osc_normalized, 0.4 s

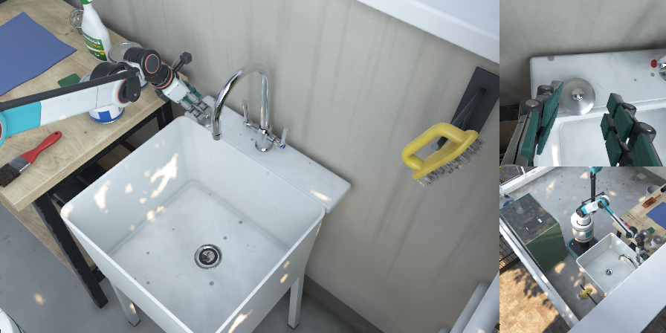R 879 56 949, 50 -18 -85, -33 -94 1, 56. Camera 184 -742 1993, 47 40 -79, 65 -76 0

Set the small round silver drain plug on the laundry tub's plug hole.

[0.047, 0.017, -0.043, 0.000, 0.000, 0.000, 0.06]
